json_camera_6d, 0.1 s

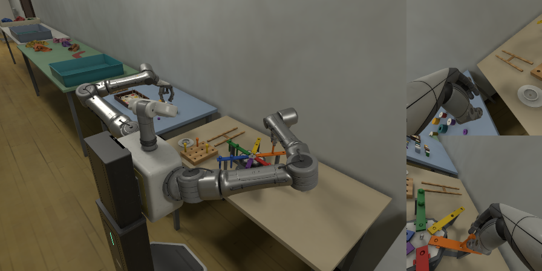R 367 31 1410, -2 84 55, 14 -54 83, 12, tips 16 35 135, 25 64 136, 6 62 136, -11 43 69. L -229 -222 1717, 1 85 52, -79 32 -51, 28, tips 15 -28 134, 26 -73 136, 7 -73 135, -11 -43 71. Base. Camera 952, -1 -85 -52
{"right": {"position": [0.367, 0.031, 1.410], "rotation": [-0.990, -0.096, 0.105, 0.140, -0.539, 0.830], "gripper": 0.012, "thumb": [0.016, 0.035, 0.135], "index": [0.025, 0.064, 0.136], "middle": [0.006, 0.062, 0.136], "ring": [-0.011, 0.043, 0.069]}, "left": {"position": [-0.229, -0.222, 1.717], "rotation": [0.607, 0.407, -0.682, -0.794, 0.322, -0.515], "gripper": 0.028, "thumb": [0.015, -0.028, 0.134], "index": [0.026, -0.073, 0.136], "middle": [0.007, -0.073, 0.135], "ring": [-0.011, -0.043, 0.071]}, "base": [0.000, 0.000, 0.000]}

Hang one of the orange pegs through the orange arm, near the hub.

{"right": {"position": [0.367, 0.044, 1.419], "rotation": [-0.990, -0.096, 0.105, 0.140, -0.540, 0.830], "gripper": 0.008, "thumb": [0.017, 0.038, 0.134], "index": [0.025, 0.063, 0.135], "middle": [0.006, 0.061, 0.135], "ring": [-0.011, 0.043, 0.070]}, "left": {"position": [-0.229, -0.222, 1.717], "rotation": [0.607, 0.408, -0.682, -0.794, 0.322, -0.515], "gripper": 0.029, "thumb": [0.015, -0.029, 0.134], "index": [0.026, -0.073, 0.136], "middle": [0.007, -0.072, 0.135], "ring": [-0.011, -0.043, 0.071]}, "base": [0.000, 0.000, 0.000]}
